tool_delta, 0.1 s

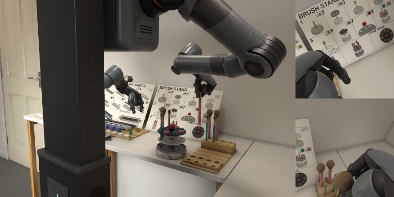R 238 167 1090, -15 91 40, 98 7 19, 0, tips 16 35 124, 24 58 125, 6 45 63, -14 43 56. L -52 274 1246, 20 97 -16, -54 -2 -84, 20, tips 17 -21 123, 26 -71 124, 6 -44 75, -13 -40 67. Base. Camera 1250, 0 17 99, 100 -1 0

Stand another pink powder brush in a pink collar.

R517459517500500500500t502509498i499491497m500500500r500500500 L500500500500500500500t500501500i500501500m500500499r500500500 B500500500
